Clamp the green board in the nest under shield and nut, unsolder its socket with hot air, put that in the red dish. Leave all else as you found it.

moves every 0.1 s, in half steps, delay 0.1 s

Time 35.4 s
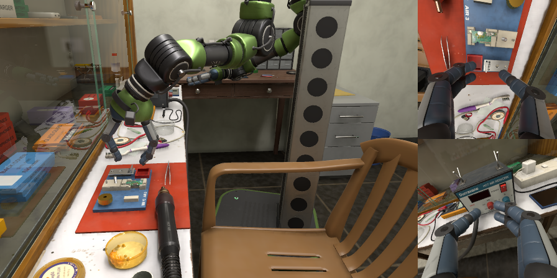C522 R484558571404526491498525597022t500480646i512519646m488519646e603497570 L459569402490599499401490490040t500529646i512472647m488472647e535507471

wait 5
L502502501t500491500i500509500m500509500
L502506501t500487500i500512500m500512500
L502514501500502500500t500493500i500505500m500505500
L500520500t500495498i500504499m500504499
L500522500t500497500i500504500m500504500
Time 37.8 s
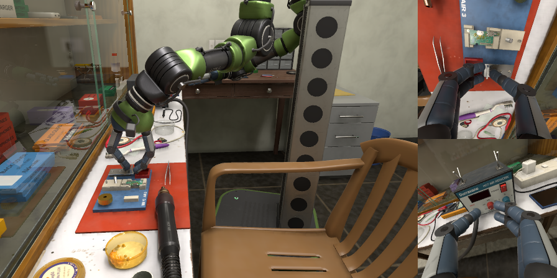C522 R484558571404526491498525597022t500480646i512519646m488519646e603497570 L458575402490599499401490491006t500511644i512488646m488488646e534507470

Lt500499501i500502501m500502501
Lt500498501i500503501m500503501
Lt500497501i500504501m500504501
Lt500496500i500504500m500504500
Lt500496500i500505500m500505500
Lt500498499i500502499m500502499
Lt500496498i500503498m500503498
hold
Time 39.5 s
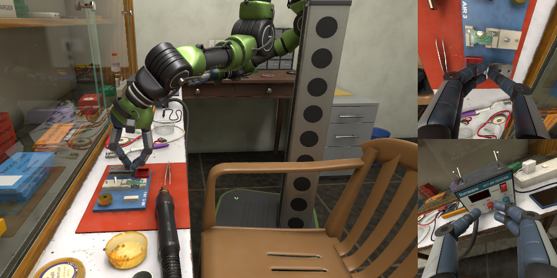C522 R484558571404526491498525597022t500480646i512519646m488519646e603497570 L459572401490599499401490491000t500508646i512492647m488492647e535507471

L505484450
L506494439
L506500439
L505500450
L503498469
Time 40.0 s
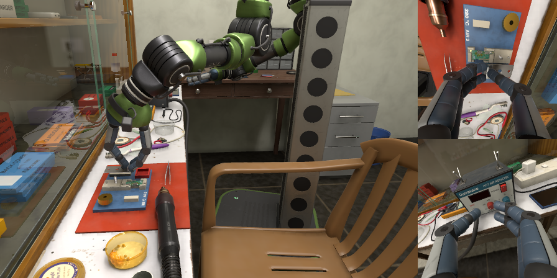C522 R484558571404526491498525597022t500480646i512519646m488519646e603497570 L459569392490599499401490491000t500508646i512492647m488492647e531506465

hold
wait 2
L502498501
hold
hold
L500500500
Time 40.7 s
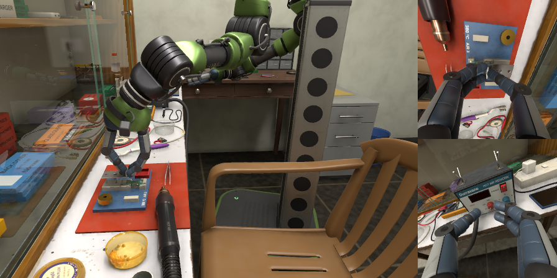C522 R484558571404526491498525597022t500480646i512519646m488519646e603497570 L460569388490599499401490491000t500508646i512492647m488492647e530506462

L497502501
L497506501
L499508502
L502512501
L502514501
L502516501
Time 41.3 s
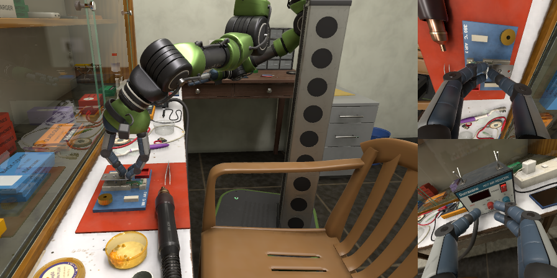C522 R484558571404526491498525597022t500480646i512519646m488519646e603497570 L459570388490600499401490491000t500508646i512492647m488492647e529506461

L502514501
L501510503
L501508503
hold
L502504501
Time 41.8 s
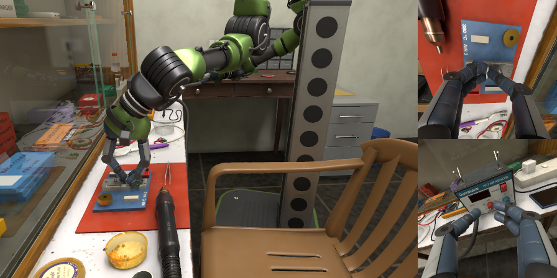C522 R484558571404526491498525597022t500480646i512519646m488519646e603497570 L459573388490600499401490491000t500508646i512492647m488492647e529505461

hold
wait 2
Lt500497499i500502499m500502499
Lt500501500i500501500m500501500
Lt500502500i500498500m500498500
Lt500503500i500497500m500497500
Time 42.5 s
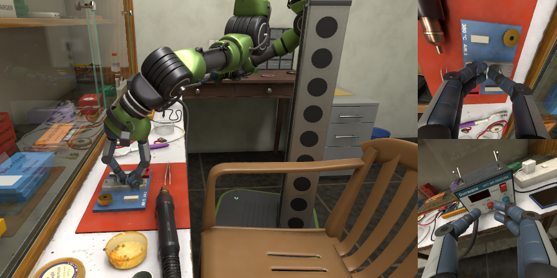C522 R484558571404526491498525597022t500480646i512519646m488519646e603497570 L459574387490599499401490491000t500509645i512491647m488491647e529505461

Lt500503500i500496500m500496500
Lt500503500
Lt500503501i500499500m500499500
Lt500503501
L499498502t500503501
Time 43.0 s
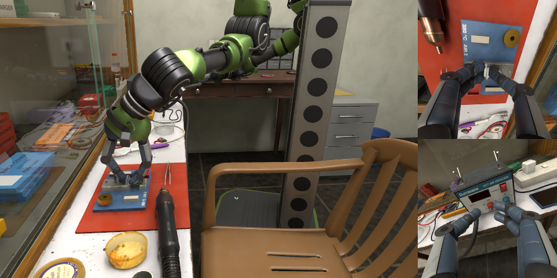C522 R484558571404526491498525597022t500480646i512519646m488519646e603497570 L460574387490599499401490491006t500511645i512488647m488488647e529505461

L499492502t500504501
L499480502
L500466500
L500466500
L502476501t500500501
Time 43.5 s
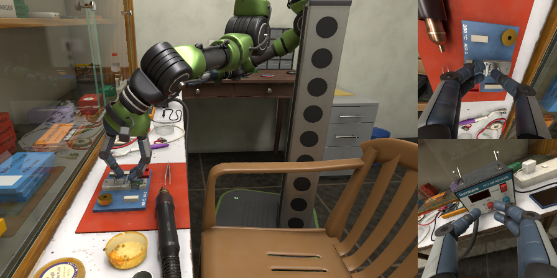C522 R484558571404526491498525597022t500480646i512519646m488519646e603497570 L459571387490599499401490491010t500514646i512488647m488488647e529506461

Lt500499500
hold
Lt500499499
hold
L499498497t500503500i500496500m500496500
L491498481500500496500t500512500i500488500m500488500
L482496463501498494500
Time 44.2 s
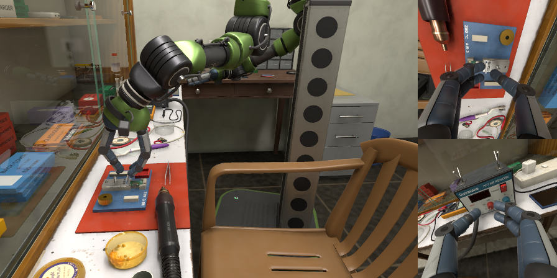C522 R484558571404526491498525597022t500480646i512519646m488519646e603497570 L459569387490599499401490491010t500514645i512487647m488487647e529506461

L474496446501498489500
L470498440501500489500
L471498438501500489500
L473496444501500489500
L481496460
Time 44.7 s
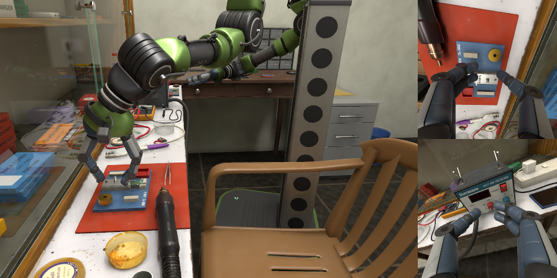C522 R484558571404526491498525597022t500480646i512519646m488519646e603497570 L455569377497600500401497491032t500525645i512476647m488476647e522502450

hold
hold
L502498501500500500500
hold
L502498501
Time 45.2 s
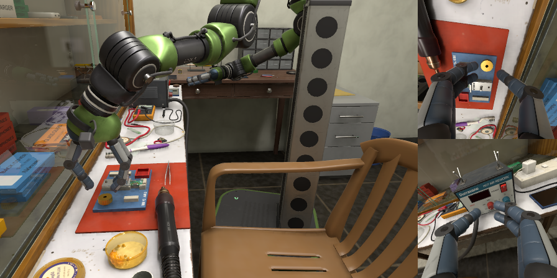C522 R484558571404526491498525597022t500480646i512519646m488519646e603497570 L452568372500600500400500490032t500525645i512476647m488476647e518499445

hold
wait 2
L501520503
L499540502
L499546502
L499534502
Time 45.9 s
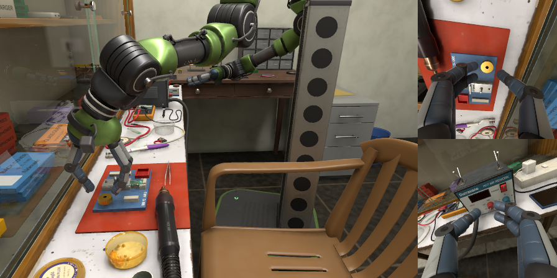C522 R484558571404526491498525597022t500480646i512519646m488519646e603497570 L452571372500600500400500490032t500525645i512476647m488476647e517499444

L501518503
hold
hold
L502498501t500496500i500505500m500505500
Lt500495500i500506500m500506500
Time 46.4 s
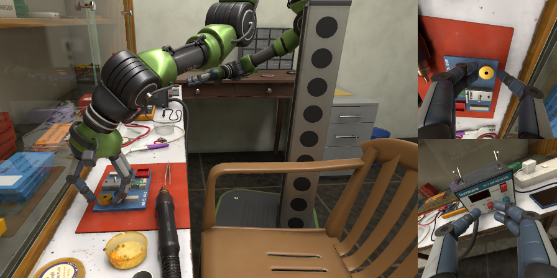C522 R484558571404526491498525597022t500480646i512519646m488519646e603497570 L452576372500600500400500490032t500525645i512476647m488476647e516498443

Lt500495500i500506500m500506500
Lt500495500i500506500m500506500
Lt500495500
Lt500498499i500503499m500502499
Lt500495498i500505498m500503498
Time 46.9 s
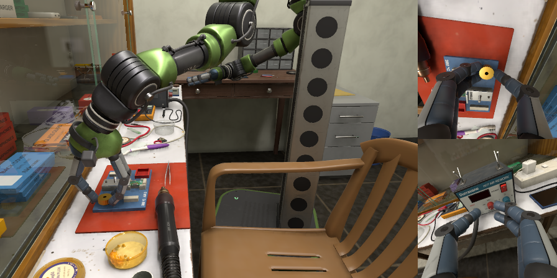C522 R484558571404526491498525597022t500480646i512519646m488519646e603497570 L452576372500600500400500490020t500519646i512482647m488483647e516498443

hold
Lt500494498i500506498m500505499
Lt500494498
hold
Lt500494498
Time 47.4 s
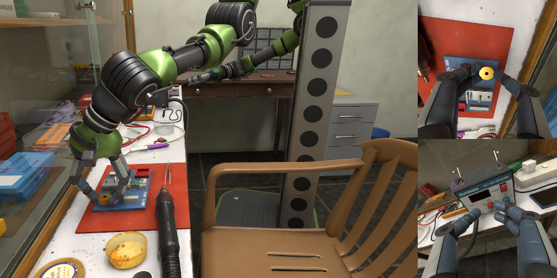C522 R484558571404526491498525597022t500480646i512519646m488519646e603497570 L452576372500600500400500490018t500519645i512483647m488484647e516498443

hold
Lt500496499i500505499m500503499
hold
L502492501i500505498
L502482501t500495499
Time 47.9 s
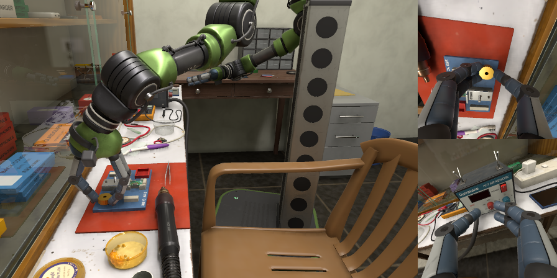C522 R484558571404526491498525597022t500480646i512519646m488519646e603497570 L452576372500600500400500490018t500519645i512483647m488484647e516498443

L501468503
L501454507
L502452521
L503464537
L506482555
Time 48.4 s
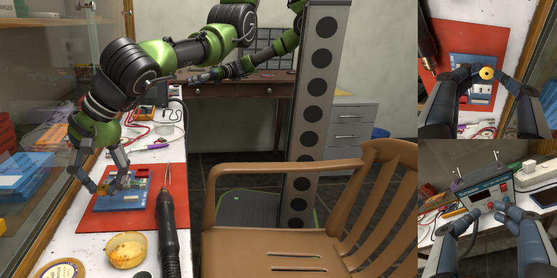C522 R484558571404526491498525597022t500480646i512519646m488519646e603497570 L452570373500600500400500490018t500519646i512483647m488484647e518499445

L506494564
L506500564t500494498
L504500554
L503500537
hold
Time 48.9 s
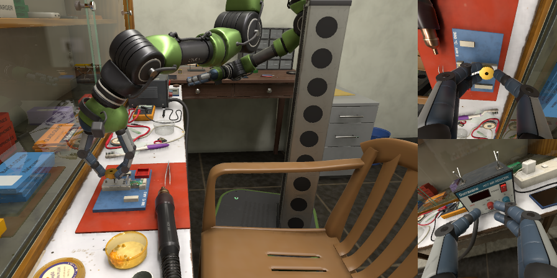C522 R484558571404526491498525597022t500480646i512519646m488519646e603497570 L452568385500600500400500490018t500519645i512483647m488484647e522503455

hold
L501498503
hold
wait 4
L502500501
L502504501
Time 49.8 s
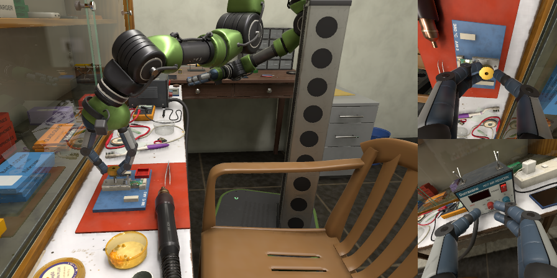C522 R484558571404526491498525597022t500480646i512519646m488519646e603497570 L453568387500600500400500490018t500519645i512483647m488484647e523504456

L502506501
L502508501
L502510501
L501510503
L499510502
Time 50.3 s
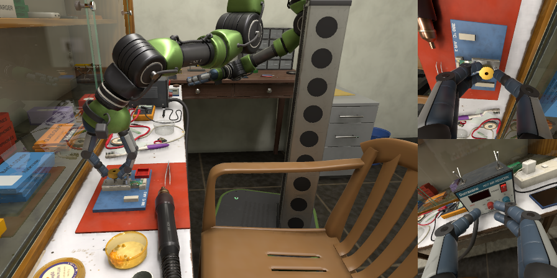C522 R484558571404526491498525597022t500480646i512519646m488519646e603497570 L453570387500600500400500490018t500519645i512483647m488484647e523504456

hold
L502504501
L502502501
hold
hold
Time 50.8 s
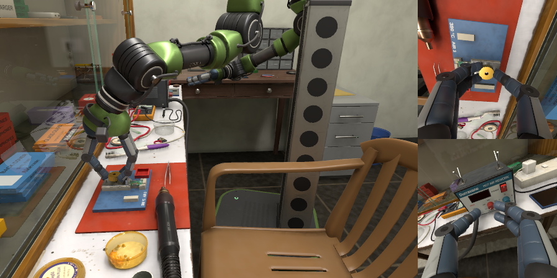C522 R484558571404526491498525597022t500480646i512519646m488519646e603497570 L453572387500600500400500490018t500518645i512483647m488484647e523504456

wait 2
L502492501t500497499i500503499m500502499
L501488503500494500500t500500499i500501500m500501500
L502488501500472500500t500502500i500499500m500499500
L502492501500446500500i500499500m500499500
L502498501500428500500
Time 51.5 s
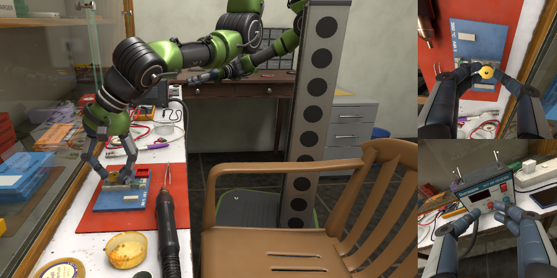C522 R484558571404526491498525597022t500480646i512519646m488519646e603497570 L453571387500600500401500486020t500520645i512482647m488483647e523504456

L502500501499424502500t500497500i500505499m500502499
L499502502499446502500t500496500
L499500502499480502500t500499500i500501500
L501500503500532500500t500498499i500502499m500504499
L501500503499578497500t500495498i500505498m500506498
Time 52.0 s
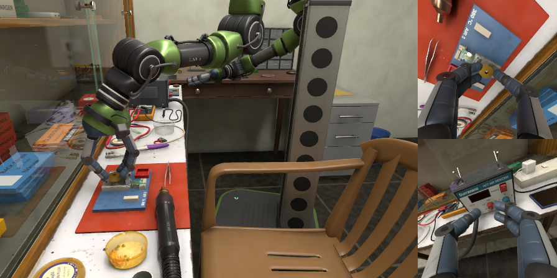C522 R484558571404526491498525597022t500480646i512519646m488519646e603497570 L453571387499600500415500447019t500519646i512483647m488483647e525505460

L501500503500612500500t500496498m500504499
L499498502500628500500t500495499
L501498503501636503500t500495498m500503499
L499498502501638503500
L499498502501638503500t500495498i500505498m500504499
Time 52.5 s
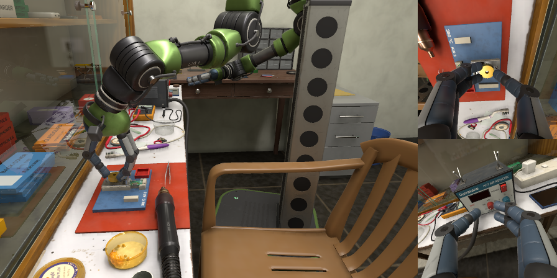C522 R484558571404526491498525597022t500480646i512519646m488519646e603497570 L453571387501600500401501516017t500518645i512483646m488485646e521502453

L501498503502638501500t500494498i500506498
L501498503500638500500i500507498m500505498
L501498503500636500500t500495499i500506499m500505499
L501496503502600501500t500498500i500502500m500502500
L501494503503554499500t500501500i500499500m500499500
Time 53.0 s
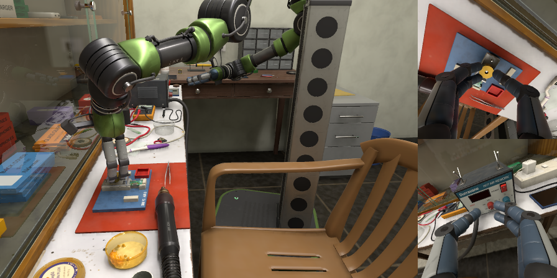C522 R484558571404526491498525597022t500480646i512519646m488519646e603497570 L453571387500600499459501591017t500518644i512483646m488484646e511495439

L499494502501484498500
L497496501498426499500
L499498502498384499500
L502498501500368500500t500499500
L502498501500364500500m500503499
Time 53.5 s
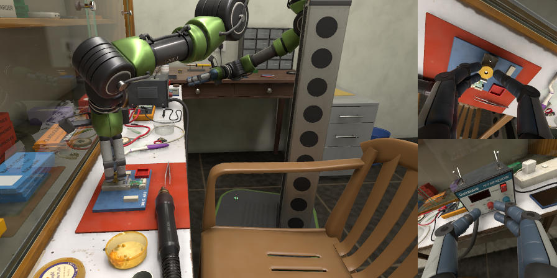C522 R484558571404526491498525597022t500480646i512519646m488519646e603497570 L453571387500600499451501587020t500519645i512482647m488482647e512495440

L500498500499362502500
L500498500499362502500
L500500500499362502500m500501500
L502500501499364502500t500499500
L502502501497368501500t500502501
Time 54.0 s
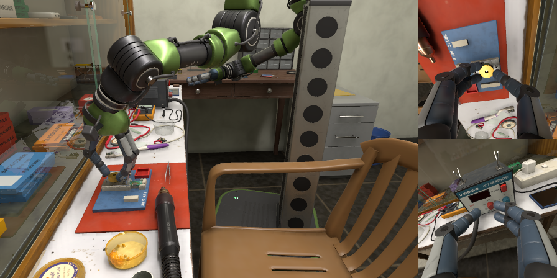C522 R484558571404526491498525597022t500480646i512519646m488519646e603497570 L453571387501600501400501507019t500518645i512482647m488483646e521503453

L500500500497400503500t500499500i500502500
Lt500495499i500504499m500503499
L500498500499506502500t500492497i500506498m500505498
L501500503500562500500
L501500503500604500500t500494498i500506498m500506498
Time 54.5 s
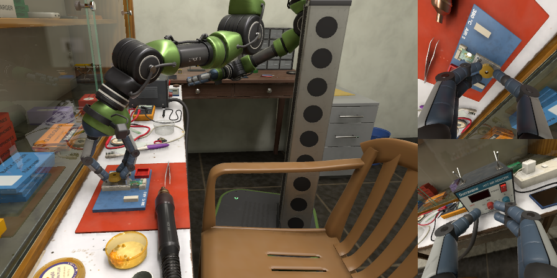C522 R484558571404526491498525597022t500480646i512519646m488519646e603497570 L453571387500600500414500449018t500518645i512483646m488484646e525505460

L501498503500626500500
L501498503499634502500m500505499
L501498503501638503500
L501498503502638501500
L501498503502638501500
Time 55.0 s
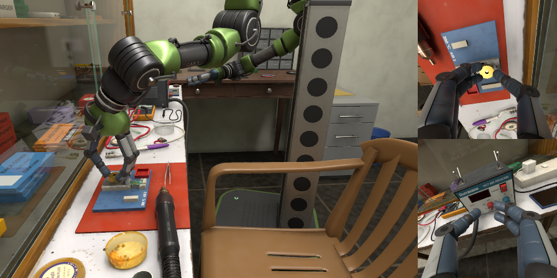C522 R484558571404526491498525597022t500480646i512519646m488519646e603497570 L453571387501600499404501529017t500518645i512483646m488485646e520502451

L501498503502638501500
L501498503502638501500
L500498504502614501500
L500498504503572499500
hold
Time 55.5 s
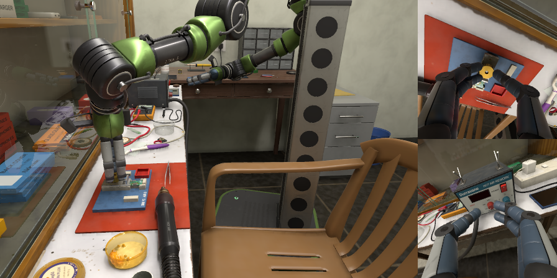C522 R484558571404526491498525597022t500480646i512519646m488519646e603497570 L453571387499600499470500595017t500518645i512483646m488485646e509493437

hold
L501498503
hold
Lt500496499i500505498m500505498
L499498502497498501500t500499500i500502500m500502500
L499496502497488501500t500501500i500499500m500499500
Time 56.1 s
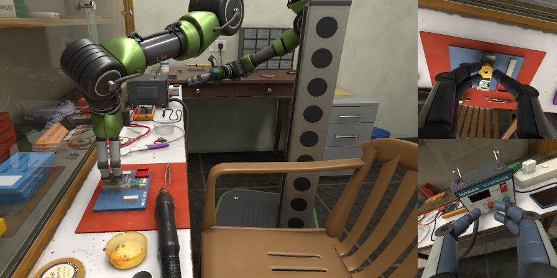C522 R484558571404526491498525597022t500480646i512519646m488519646e603497570 L453571387500600501484499599017t500517645i512482646m488484646e507492435

L499496502497452501500t500501500
L500498500498410499500
L500498500500380500500
L500498500500366500500
L500498500499362502500
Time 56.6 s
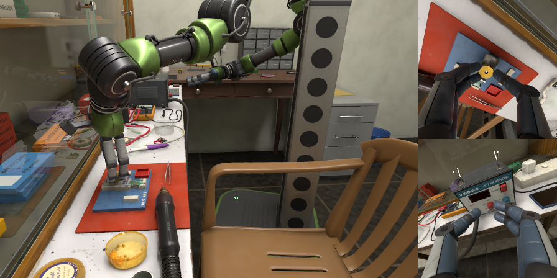C522 R484558571404526491498525597022t500480646i512519646m488519646e603497570 L453571387501600500439501580020t500518645i512481647m488482647e512496440

L500498500499362502500
L502498501499362502500
L502498501499364502500t500499500
L502500501499368502500
L500500500499374502500t500501500i500502500m500503500
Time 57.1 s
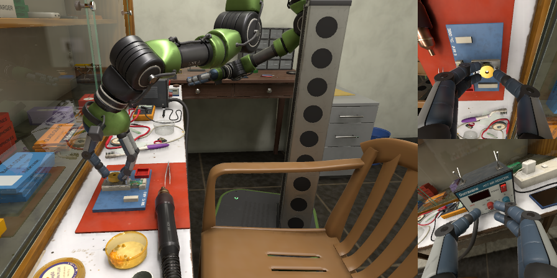C522 R484558571404526491498525597022t500480646i512519646m488519646e603497570 L453571387501600501400501493020t500519645i512481646m488483647e522503454

L500500500498408504500t500501500i500505500m500503500
L499500502498452504500t500499500i500501500m500501500
L499500502497514501500t500495499i500502499m500503499
L499500502500568500500t500493498i500502499m500505498
L501500503501606498500i500503499
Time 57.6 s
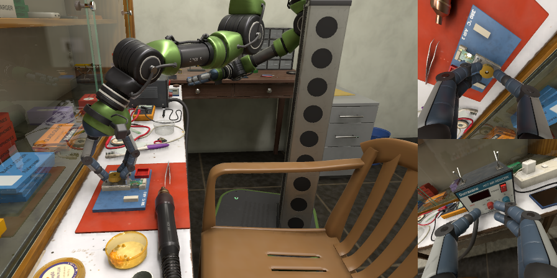C522 R484558571404526491498525597022t500480646i512519646m488519646e603497570 L453571387500600500411500454019t500519645i512483646m488484647e525505460

L501498503500626500500t500493498i500504498m500505498
L501498503499634502500i500505498m500505498
L501498503501638503500
L501498503502638501500i500504499
L501498503502638501500
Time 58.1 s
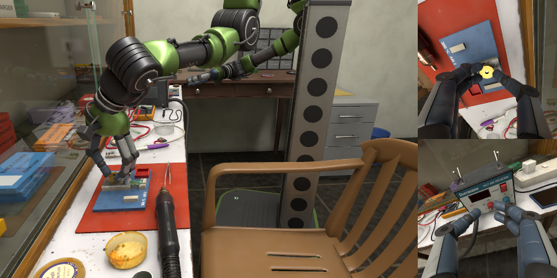C522 R484558571404526491498525597022t500480646i512519646m488519646e603497570 L453571387501600499409501541017t500518645i512484646m488484646e520502451

L501498503502638501500
L501498503502638501500
L501496503502610501500t500497499i500502499m500503499
L501494503t500501500i500500499m500501500
L501494503500498500500i500499500m500499500
